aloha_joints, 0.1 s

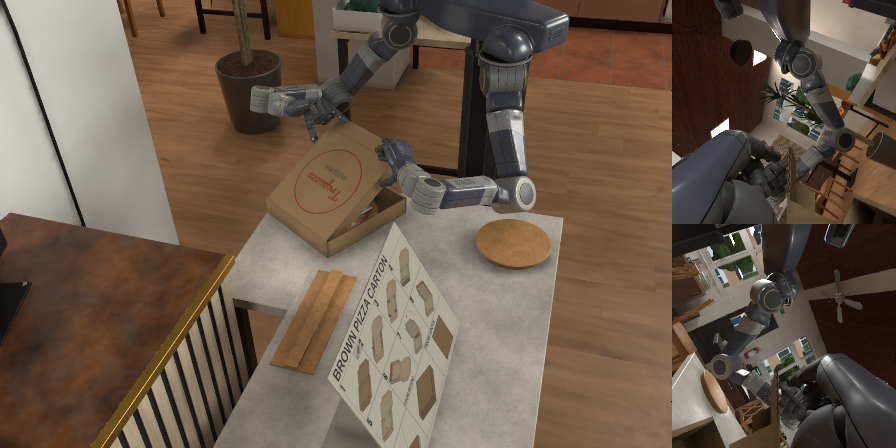R joints 35 45 -42 73 123 -105 -98, 427 -76 179, -7 83 -56, -56 43 71, 68, tips 17 -10 122, 15 102 125, 6 44 74, -10 40 66, -22 39 60. L joints 54 41 -49 84 125 -103 -95, 405 136 179, 7 -82 -56, 47 53 -71, 70, tips 17 11 122, 15 -103 125, 7 -44 74, -10 -40 66, -21 -39 60. Torso joints 479. Base. Camera 1284 1290 1121, -42 -67 -62, -82 56 -5
[0.941, 0.714, -0.860, 1.464, 2.187, -1.798, -1.657, 0.73, 0.017, 0.011, 0.122, 0.015, -0.103, 0.125, 0.007, -0.044, 0.074, -0.010, -0.040, 0.066, -0.021, -0.039, 0.060, 0.610, 0.785, -0.737, 1.279, 2.155, -1.841, -1.710, 0.70, 0.017, -0.010, 0.122, 0.015, 0.102, 0.125, 0.006, 0.044, 0.074, -0.010, 0.040, 0.066, -0.022, 0.039, 0.060, 0.479, 0.000, 0.000, 0.000]

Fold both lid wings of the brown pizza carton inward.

[0.959, 0.660, -0.882, 1.485, 2.116, -1.860, -1.784, 0.57, 0.012, 0.006, 0.123, 0.015, -0.103, 0.125, 0.007, -0.044, 0.074, -0.010, -0.040, 0.066, -0.021, -0.039, 0.060, 0.628, 0.738, -0.772, 1.303, 2.100, -1.885, -1.835, 0.56, 0.015, -0.005, 0.124, 0.015, 0.103, 0.124, 0.006, 0.044, 0.074, -0.010, 0.040, 0.066, -0.021, 0.039, 0.060, 0.480, 0.000, 0.000, 0.000]
